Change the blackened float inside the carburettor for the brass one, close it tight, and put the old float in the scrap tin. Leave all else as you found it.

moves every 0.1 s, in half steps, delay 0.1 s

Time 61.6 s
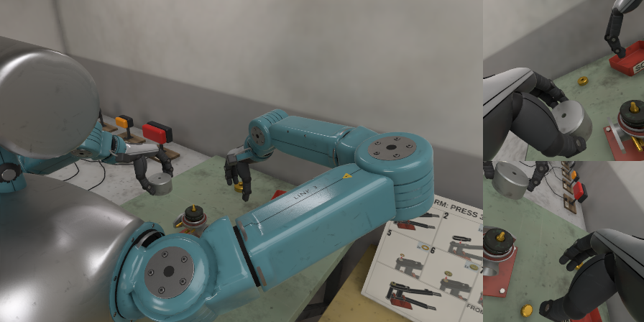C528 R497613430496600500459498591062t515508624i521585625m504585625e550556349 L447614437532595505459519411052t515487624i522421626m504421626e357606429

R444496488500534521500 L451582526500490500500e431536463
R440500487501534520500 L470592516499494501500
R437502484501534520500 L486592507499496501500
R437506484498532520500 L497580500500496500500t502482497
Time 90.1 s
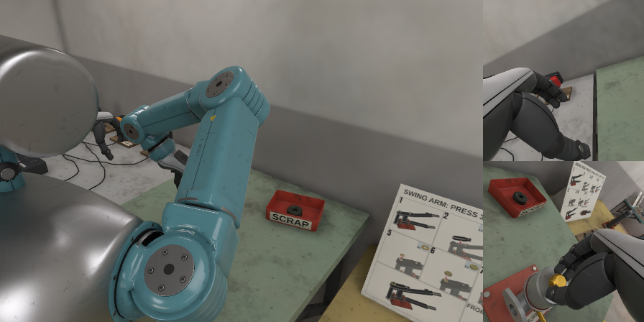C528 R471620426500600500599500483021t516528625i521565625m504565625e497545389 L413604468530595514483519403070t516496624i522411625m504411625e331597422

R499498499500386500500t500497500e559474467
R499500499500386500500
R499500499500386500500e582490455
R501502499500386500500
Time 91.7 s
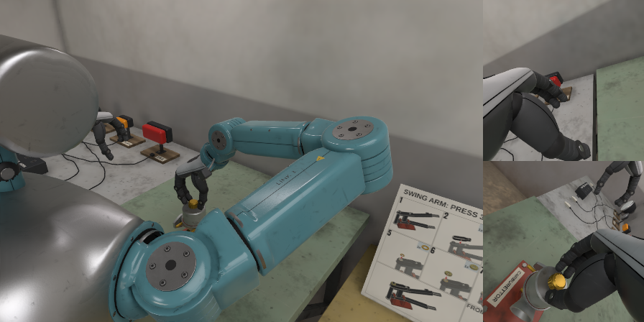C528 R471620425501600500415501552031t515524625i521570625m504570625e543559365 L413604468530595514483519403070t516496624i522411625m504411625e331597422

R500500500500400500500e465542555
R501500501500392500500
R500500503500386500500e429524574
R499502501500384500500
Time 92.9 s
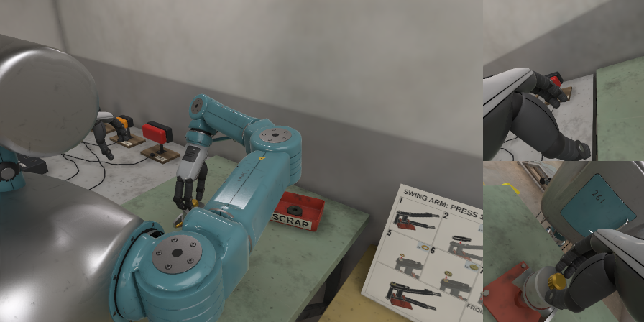C528 R471620425500600500458500409031t515524625i521570625m504570625e516572391 L413604468530595514483519403070t516496624i522411625m504411625e331597422

hold
Rt500506500i500496500m500496500
Rm500495500
Rt500506500i500496500m500495500
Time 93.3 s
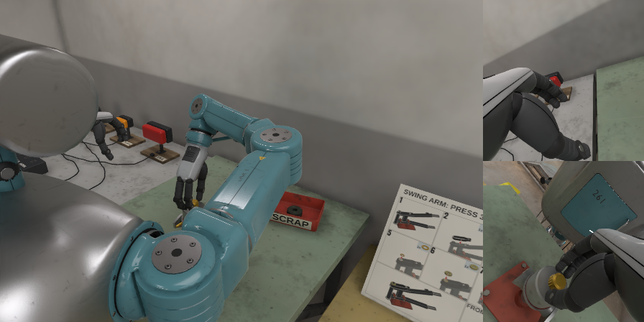C528 R471620425500600500458500409029t515525625i521569625m504569625e516571391 L413604468530595514483519403070t516496624i522411625m504411625e330597422

Rt500505500i500496500m500495500
R500500500500502500500t500500499i500496500m500495500
R500500500500506500500t500499500i500495500m500498500
R500500500500518500500t500505498i500498499
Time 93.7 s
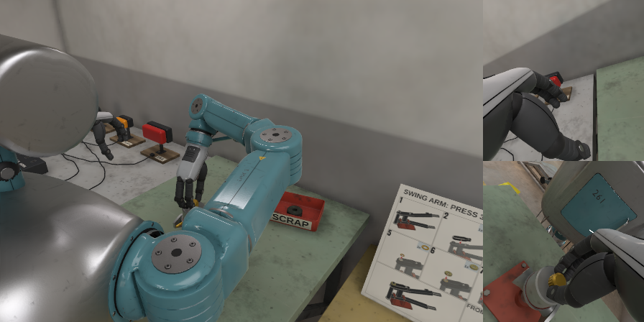C528 R471620425500600500457500410019t515530625i521564625m504564626e516571391 L413604468530595514483519403070t516496624i522411625m504411625e330597422

R501500501500536500500t501513497i499496498m500497498e527494484
R501502501501568499500t502519495i499492497m501495498
R501500499501598499500i499490497m501494497
R500500497501612501500m501493497e588488434
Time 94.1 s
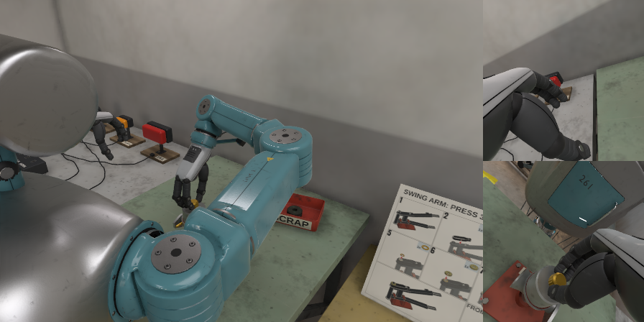C528 R471620425501600500434501425017t515532624i521564625m504564625e522571387 L413604468530594514483519403070t516496624i522411625m504411625e330597422

R499500499500614503500
R499500499500614503500
R499500499501612501500e555464431
R499500501501600501500e532440443 Le501502501
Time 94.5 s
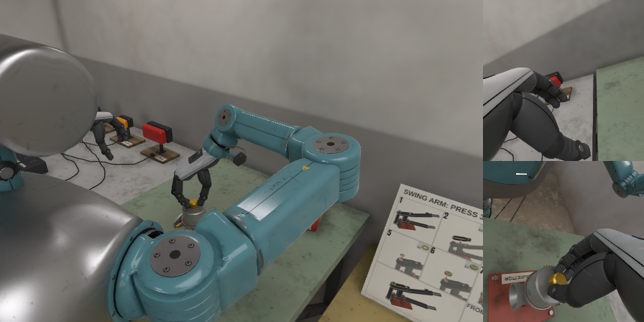C528 R471620425501600500400501496016t515532624i521563625m504564625e538568373 L413604468530594514483519403070t516496624i522411625m504411625e330597422

R499500501501588501500
R499500501501580501500e494424471
R499500501500574503500
R499500501499570501500e485456492
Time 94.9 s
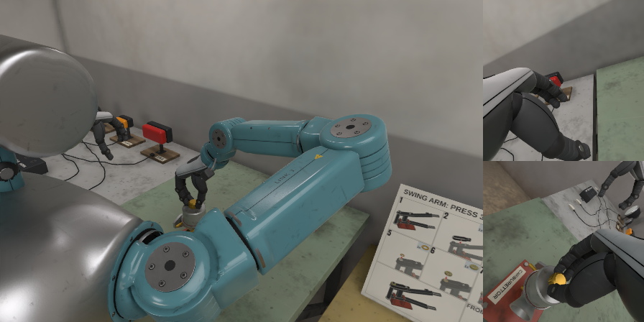C528 R471620424502600500419501559016t516532624i521563625m504563625e542554364 L413604468530594514483519403070t516496624i522411625m504411625e331597422

R499500501500568500500e496498504
R499502501500576500500e500526518
R500500503501590501500e486524533
R500500503501602501500
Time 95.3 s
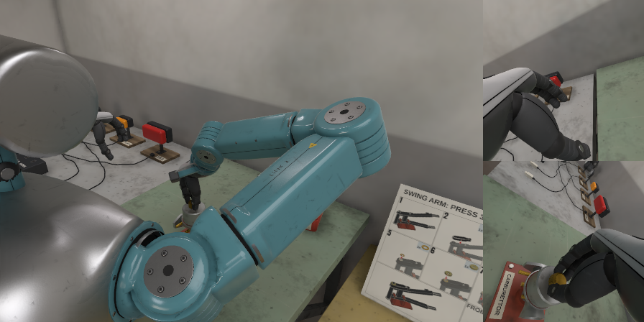C528 R471620424501600499459501591016t516532624i521563625m504564625e540551365 L413604468530595514483519403070t516496624i522411625m504411625e331597422

R499500504503610500500
R499500504503614500500e412478569
R502500504501616501500
R502500504500616500500e400480556
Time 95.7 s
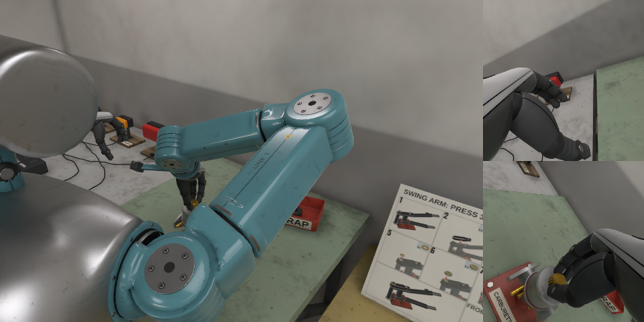C528 R470620425500600500534500594016t516532624i521563625m504563625e528550377 L413604468530595514483519403070t516496624i522411625m504411625e331597422

R502500504499616499500
R503500503500616497500e416502541
R504502501500614500500e428510533
R504500501500614500500e432500523
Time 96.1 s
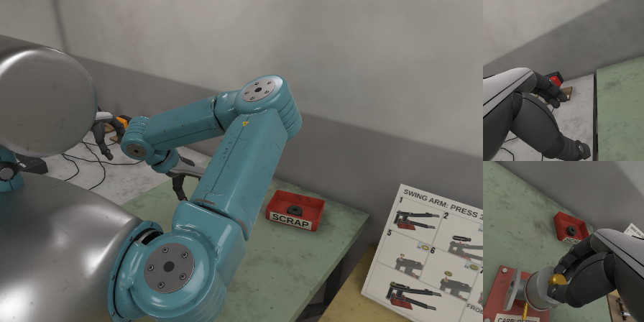C528 R470620425500600500588500547016t515532624i521562625m504563625e509548388 L412604468530595514484519403070t516496624i522411625m504411625e331597422

R503500500500616500500e436494515
R503500500500596500500e447490509
R501500501500552500500
hold
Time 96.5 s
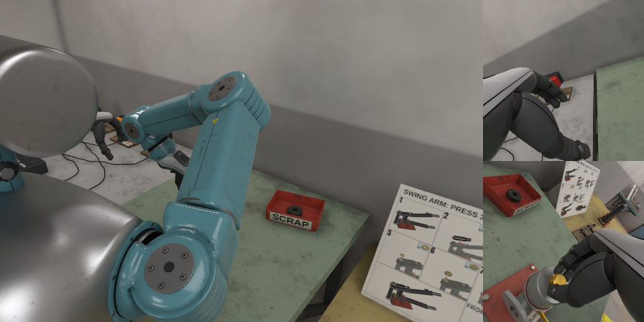C528 R471620426501600500593500462016t515532624i521562625m504563625e497548391 L413604468530595514484519403070t516496624i522411625m504411625e331597422

hold
hold
R500500500500498500500t501509498i500495499m500497499
R500500500500494500500t500501500i500499500m500499500
R500500500500480500500t500499500i500501500m500501500
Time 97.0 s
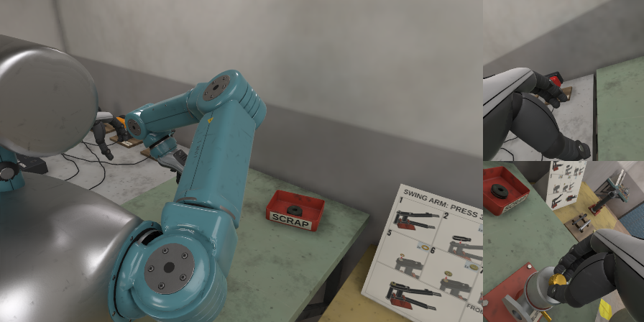C528 R471620426501600500590500456016t515532624i521562625m504563625e496548391 L413604468530595514483519403070t516496624i522411625m504411625e331597422

R500500500499462501500t500499500i500502500m500502500
R500502500499432501500t500498500i500502500m500502500
R499502499500404500500t500498500i500503500m500503500e530466476
R500500497500388500500t499494499i500504500m500504500
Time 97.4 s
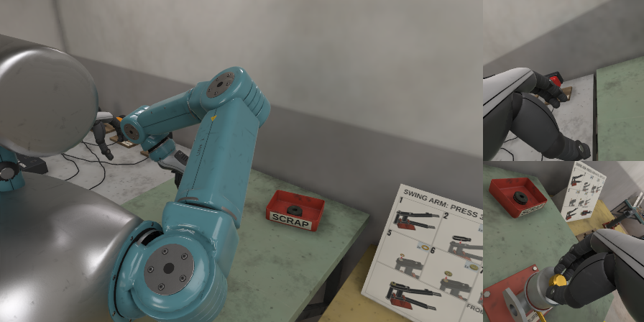C528 R471620426500600500599500483021t516529625i522564625m504565625e498546390 L413604468530595514483519403070t516496624i522411625m504411625e331597422

R500498497500386500500
R499500499500386500500t499497500
R499500499500386500500t500499500i500501500e582492455
R500500497500386500500
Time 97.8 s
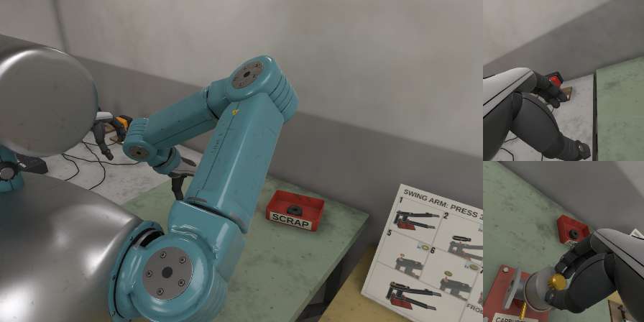C528 R471620425500600500579500561030t515524624i522568625m504569625e510540383 L413604468530594514483519403070t516496624i522411625m504411625e331597422

R500500497500388500500e596512443
R501500499500388500500
R501500499499390501500e583526440
R503500500499404501500e554514451
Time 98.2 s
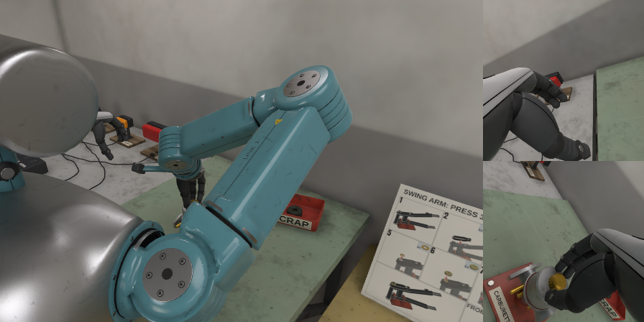C528 R470620425501600500508500600030t515524624i522569625m504569625e529542371 L413604468530594514483519403070t516496624i522411625m504411625e331597422

R504498501499420501500e528500466
R501500501500430500500
R503500503500434500500e526532491
R503500503500434500500e537568501
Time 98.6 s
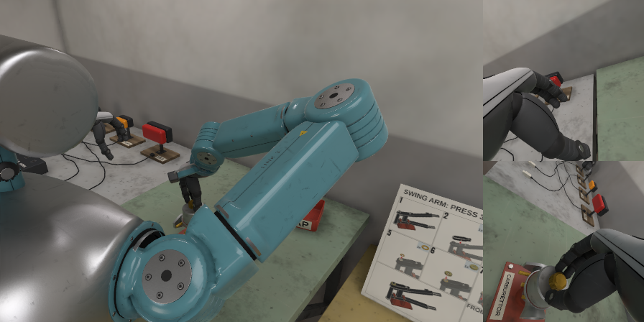C528 R471620424501600500448500586030t515524624i522569625m504569625e537544363 L413604468530594514483519403070t516496624i522411625m504411625e331597422

R503500503500434500500
R503502500500432500500
R500500500500422500500
R500500500500412500500
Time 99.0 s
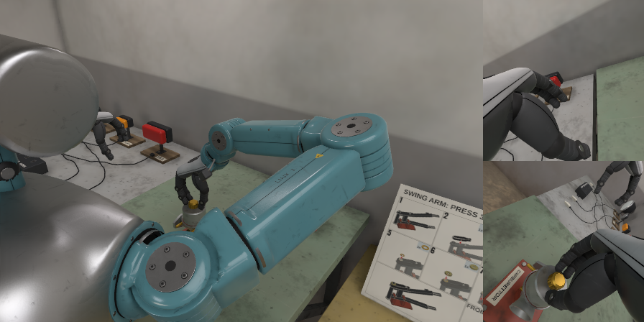C528 R471620425501600500415501552030t515524624i522569625m504569625e542557365 L413604468530595514483519403070t516496624i522411625m504411625e331597422

R501502501500400500500
R501502501500392500500e449538567
R500500500499386499500
R499500501499384499500e417514573
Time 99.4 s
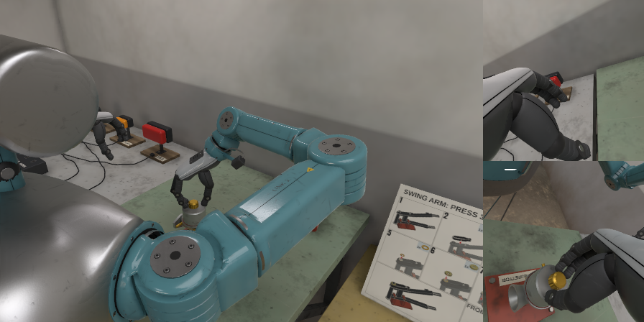C528 R472620425500600501401500485030t515524624i522569625m504569625e537569375 L413604468529595514484519403070t516496624i522411625m504411625e331597422

R500500503500384497500
R500500503501386499500e409502558
R499500501500418497500
hold
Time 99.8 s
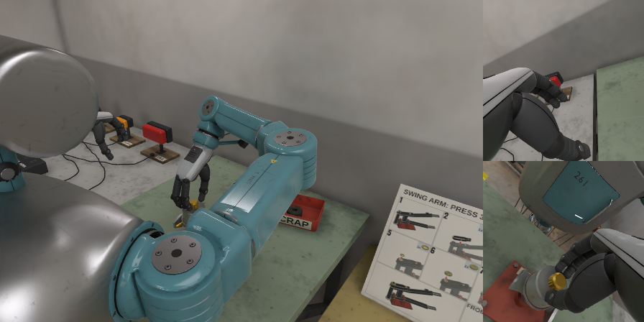C528 R471620425499600500436500423030t515524624i522569625m504569625e520571389 L413604468529595514484519403070t516496624i522411625m504411625e331597422

R503500500501492496500
hold
hold
R499502501t500504500i500497500m500496500
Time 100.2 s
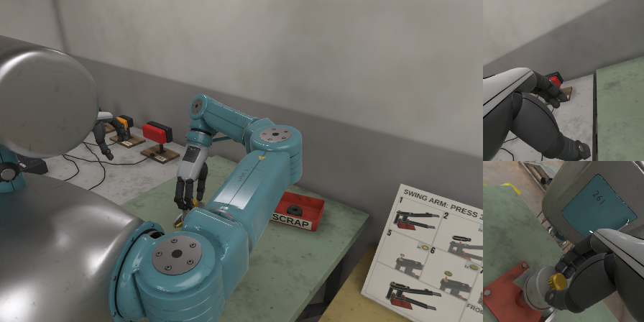C528 R472620425500600500458500409030t515524624i522569625m504569625e516571391 L413604468530595514483519403070t516496624i522411625m504411625e331597422

R497502500t500505500i500495500m500495500
Rt500505500m500495500
R500500500500502500500t500504500i500495500m500495500
Rt500504500i499495500m500495500
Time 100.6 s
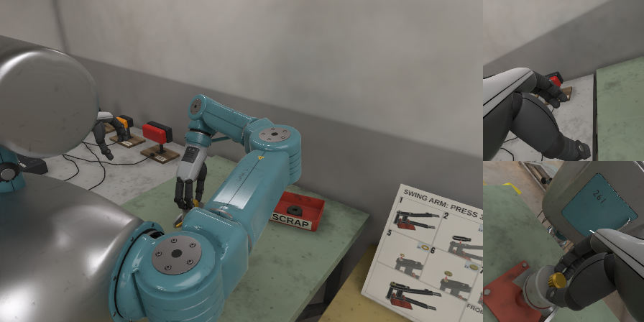C528 R471620425501600500458500409022t515528624i522565625m504565625e516571391 L413604468530595514483519403070t516496624i522411625m504411625e331597422

R500500500500506500500t500504500i499500500m500499500
R500500500500518500500t500503499i499497499m500498499
R500502500500536500500t501510497i500493498m500497498
R500502500501568501500t502515495i500489496m500494497e555496468
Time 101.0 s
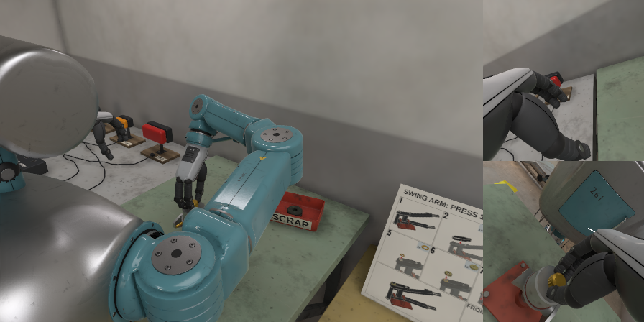C528 R471620425501600500453500412019t515530625i521564626m504564626e517571390 L413604468530595514483519403070t516496624i522411625m504411625e331597422

R500500500501598501500t502516495i500489496m500494497
R501500499501612501500i499488496m500493498e587488435
R500500500501614501500i499489497
R499500499501616501500e569472428
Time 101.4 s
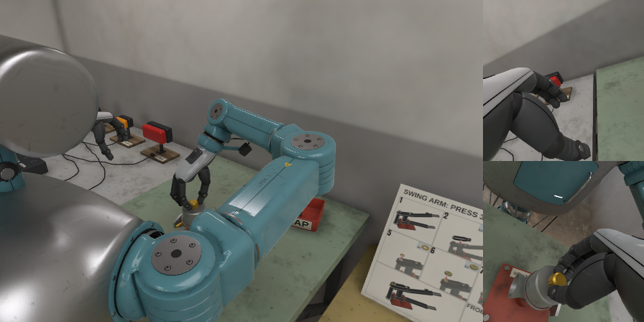C528 R471621425501600501410501456016t515531624i522562625m504562625e531570381 L413604468530595514483519403070t516496624i522411625m504411625e331597422

R499500499500614503500
R499500499500600503500e531442444 Le500500500
R500500500501586501500
R500500500500578500500e493424472
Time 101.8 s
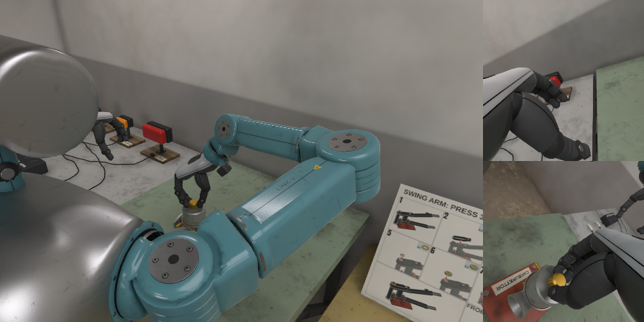C528 R471621425501600500406501534016t515531624i522562625m503561625e542562367 L413604468530595514483519403070t516496624i522411625m504411625e331597422

R500500500499574501500
R499500499499570501500e483452493
R499500499500568500500e495492503
R497502500500578500500e498524520
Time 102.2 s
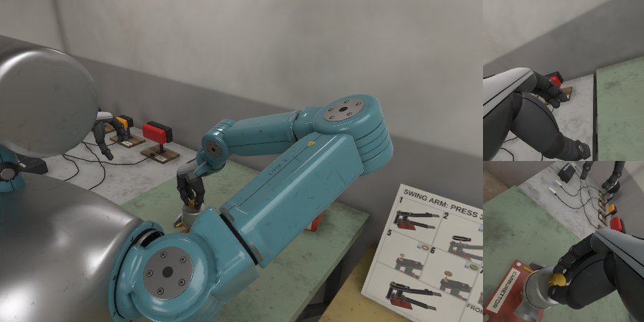C528 R471621425501600500432501573016t515531624i522562625m503561625e539548363 L413604468530595514483519403070t516496624i522411625m504411625e331597422

R499500501501590501500e488530535
R499500501501602501500
R497500503500610500500
R497500503501614499500e411478571
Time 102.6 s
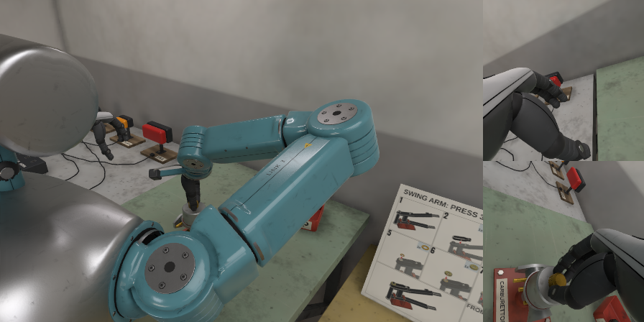C528 R471621425500600500493500600015t514531624i522562625m503562625e536552370 L413604468529595514483519403070t516496624i522411625m504411625e331597422

R499500501501616499500
R500500503500616500500t504516495e400480556
R500500503499616499500
R500500503499616499500e418506542
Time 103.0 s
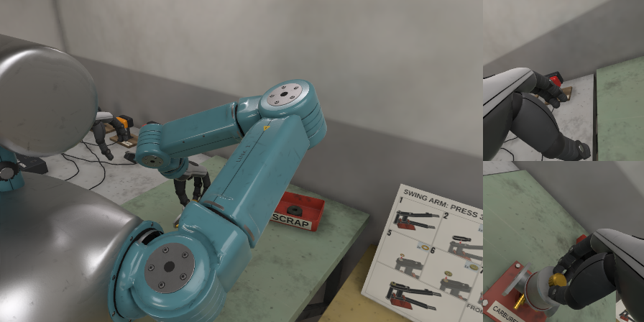C528 R470621425499600501569500573015t514531624i522561625m503561625e518548383 L413604468529595514484519403070t516496624i522411625m504411625e331597422

R500500503499616499500
R500500500499616499500e432506525
R500500500499616499500e431490514
R499500501500594500500t506517495m501495498
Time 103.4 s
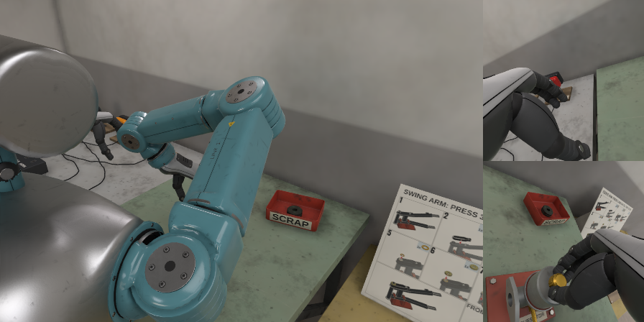C528 R471621425500600500600500498015t513531624i522561625m503561625e503549390 L413604468529595514483519403070t516496624i522411625m504411625e331597422

R499500501500552500500e480502504
hold
hold
hold
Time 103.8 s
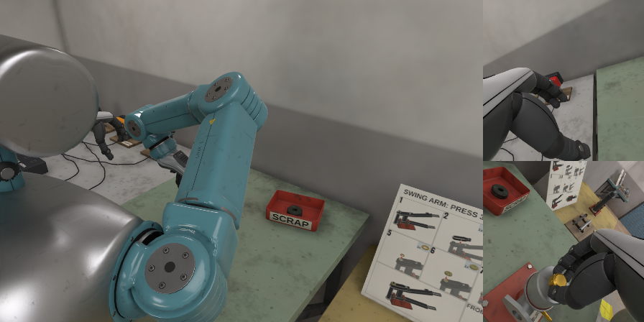C528 R471621425501600501590500456016t514531624i522561625m504562625e496548391 L413604468530594514483519403070t516496624i522411625m504411625e331597422

R499500501499498501500t504513496i498491497m501495498
R499500501499494501500t502505499i499497499m500498499
R499500501499480501500t500499500i500501500m500501500
R499500501499462501500t500499500i501501500m500501500
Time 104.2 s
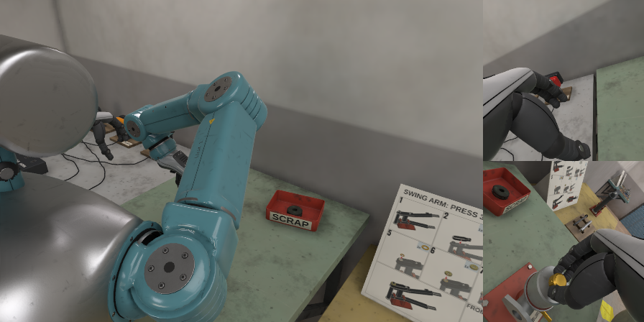C528 R471621425501600501591499458016t514531624i521562625m504562626e496548391 L413604468530595514483519403070t516496624i522411625m504411625e331597422

R499500501497432500500t500498500i501501500m500501500
R499500499497404500500t500498500i500502500m500502500
R497500497497388500500t500495500i500506500m500506500e546470472
R497500497497386500500t500494500
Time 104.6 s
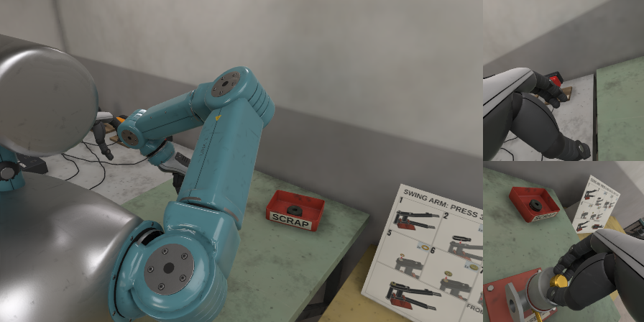C528 R471621426501600501600499493020t515528624i522563626m504564626e501545389 L413604469530595514483519403070t516496624i522411625m504411625e331597422

R500500497500386500500t500497500i499504500
R500500497500386500500e584490454
R500500497500386500500
R499500499499388501500t501501500e596514443
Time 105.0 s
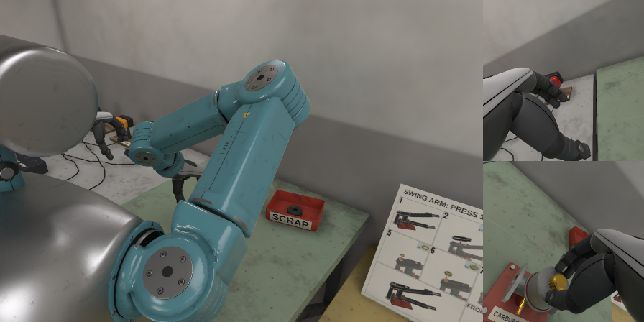C528 R470621425501600500565499576031t514524624i521569626m504570626e515541381 L413604468530594514483519403070t516496624i522411625m504411625e331597422

R501500499499388501500
R503500497500390500500e581522438
R504500498500404500500e552510450
R501500501499420501500
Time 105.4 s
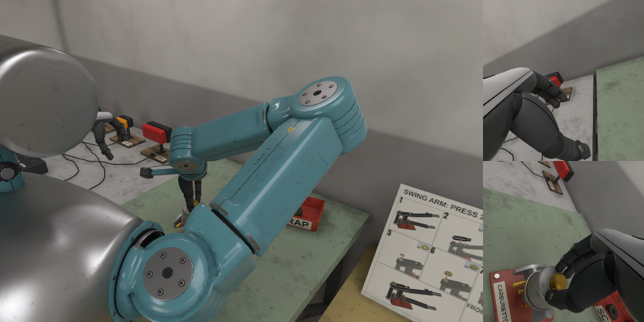C528 R470621424501600500488500599030t515524624i521569626m504570626e533545368 L413604468530594514483519403070t516496624i522411625m504411625e331597422

R501500501499428501500
R503500503499430501500e525530490
R503500503500432500500
R501500501500432500500
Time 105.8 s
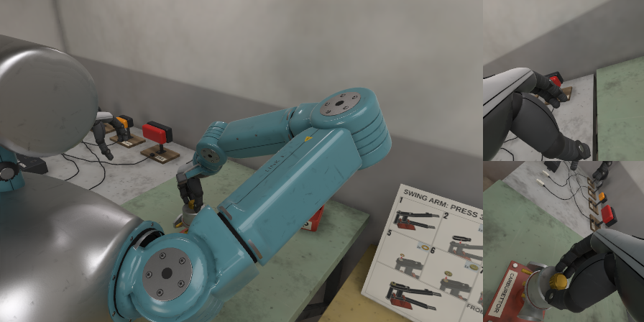C528 R471621424501600500438500578030t515525624i521569626m504570626e539548363 L413604468530595514483519403070t516496624i522411625m504411625e331597422

R501500501500428500500
R501500501500418500500
R503502500500410500500
R500502500500400500500e465550557
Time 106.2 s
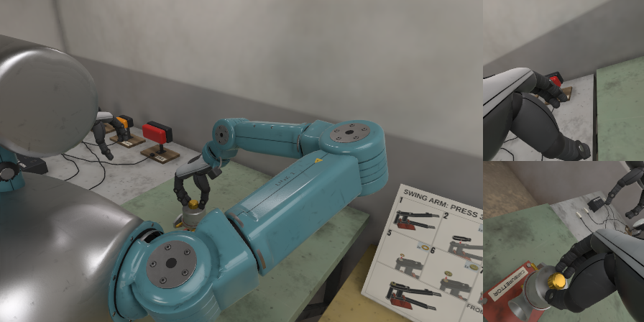C528 R471621425501600500407501536030t515525624i521569626m504570626e542561367 L413604468530595514483519403070t516496624i522411625m504411625e331597422

R500500500500390500500
R499500501500386500500e428522572
R500500503499384499500
R499500501500384497500
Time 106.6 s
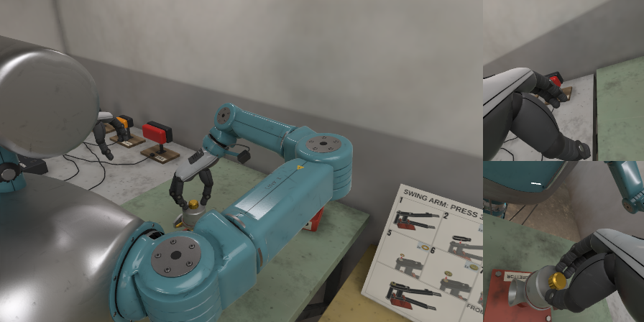C528 R471621425500600500408500461030t515525624i521569626m504570626e533570380 L413604469530595514483519403070t516496624i522411625m504411625e331597422

R500502503500390497500e410498554
R500502503500428497500
R501500501501470496500
hold
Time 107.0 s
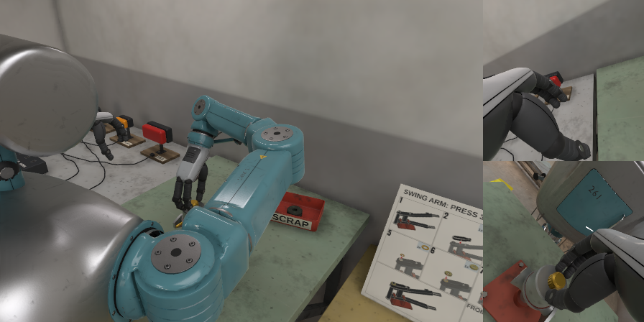C528 R471621425499600499456499410030t515525624i521569626m504570626e516571391 L413604469530595514484519403070t516496624i522411625m504411625e331597422

hold
hold
hold
R499498499t500502500i500497500m500497499
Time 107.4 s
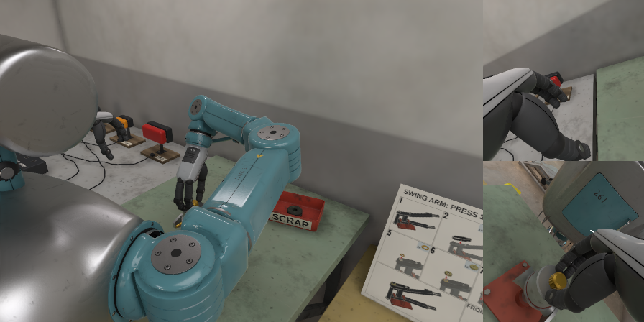C528 R471621425500600500459500409030t515525624i521569626m504570626e515570391 L413604468530595514483519403070t516496624i522411625m504411625e331597422

R500498497501500501500t500504500i500494500m500494499
R501498499501502501500t500504500
Rt500504500i500494500m500495500
R500500500500502500500t500504500m500496500
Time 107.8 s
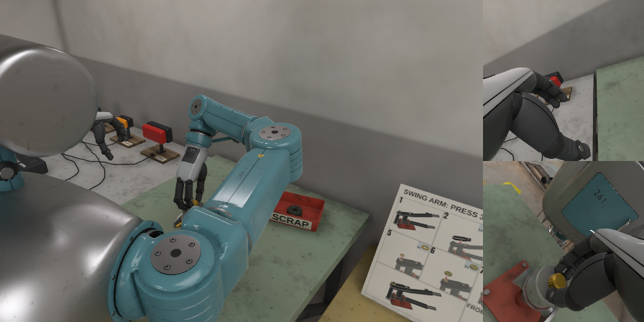C528 R471620425500600501458501409022t515528624i521564626m504565625e516570391 L413604468530595514483519403070t516496624i522411625m504411625e331597422

R499500501500506500500i500499499m501500500
R500500500500518500500i500496499m501499500
R500500500500536500500t500509498i499492498m500497499
R500500500500568500500t501515495i499488496m500494498
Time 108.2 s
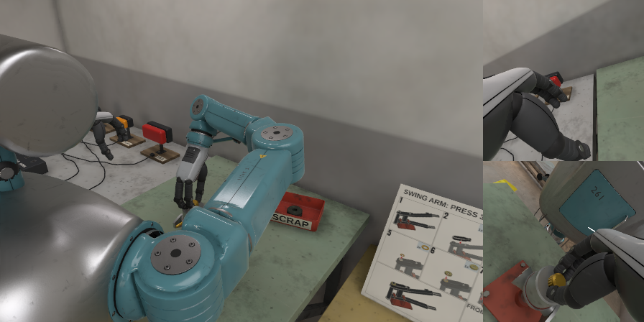C528 R471620425500600501453501412019t515529625i521563626m504564625e517570390 L413604468530595514483519403070t516496624i522411625m504411625e331597422

R500500500500598500500t502515495i499488496e576494450
R500500500500612503500t502516495i499486496m500493498
R499500499500614503500e581482430
R499500499501616501500
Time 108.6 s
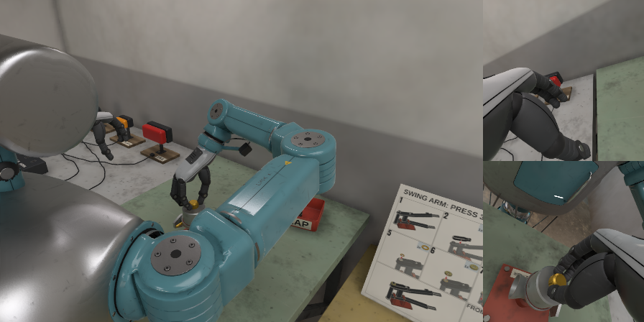C528 R471620424501600501410501456016t515531624i521562626m504563625e531570381 L413604468530594514483519403070t516496624i522411625m504411625e331597422

R499500501501614501500e552458432
R499500501500600503500e528438444 Le499494499
R501500501500588503500
R501500501500580500500
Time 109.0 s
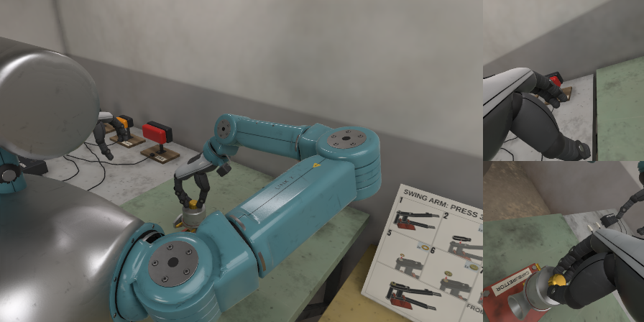C528 R471620424501600500406500533016t515531624i521561626m503562625e542561367 L413604468530595514483519403070t516496624i522411625m504411625e331598423

R500502500500572500500
R500502500500566500500e475440492
R501502499500564500500e489480501
R501502499500572500500e497518516
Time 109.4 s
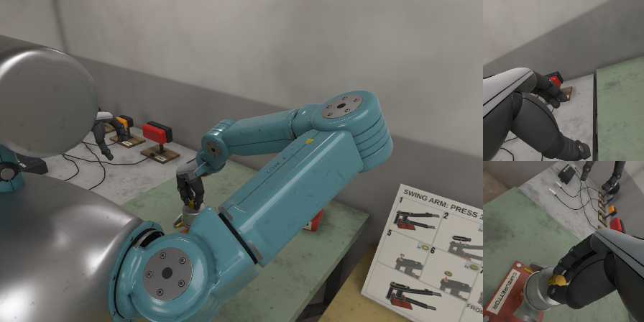C528 R470620424500600500436500577016t515531624i521561626m503562625e538546363 L413604468530595514483519403070t516496624i522411625m504411625e330597422

R500502500500586500500e493532532
R500502500500598500500
R501500501500608500500
R501500501500614500500e415478566
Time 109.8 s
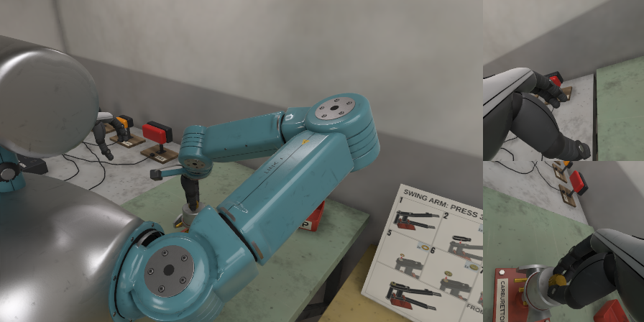C528 R470620425500600500490500599016t515531624i521561626m503562625e536549369 L413604468529595514483519403070t516496624i522411625m504411625e330597422

R501502501500616500500
R500500500500616500500e399488560
R500502500500616500500
R500502500499614499500e412502542
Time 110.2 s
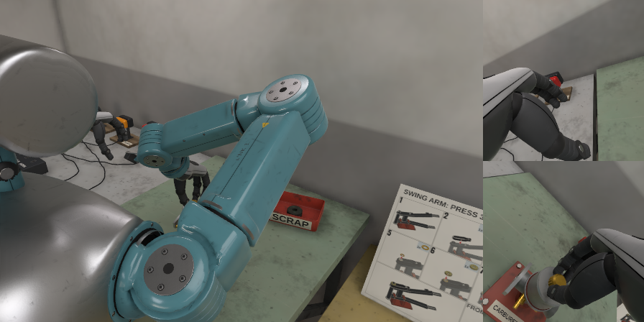C528 R470620425499600500566500575016t515531624i521561626m503562625e518546382 L413604468529595514484519403070t516496624i522411625m504411625e330597422

R500500500499614499500
R501500499500614500500e438514528
R501502499500614500500e442504518
R500502500500600500500e451498510
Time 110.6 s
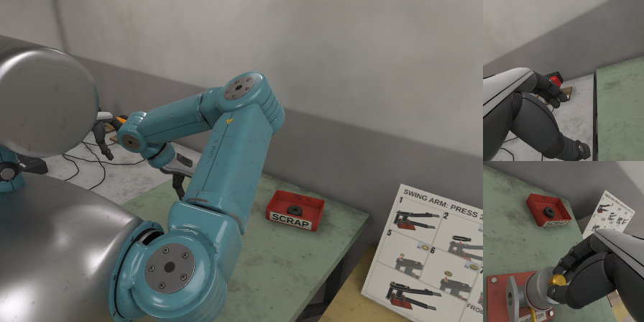C528 R471621426500600500600500501016t515531624i521561626m503562625e503548390 L413604469529595514483519403070t516496624i522411625m504411625e330597422

R499500499500558500500
hold
hold
hold
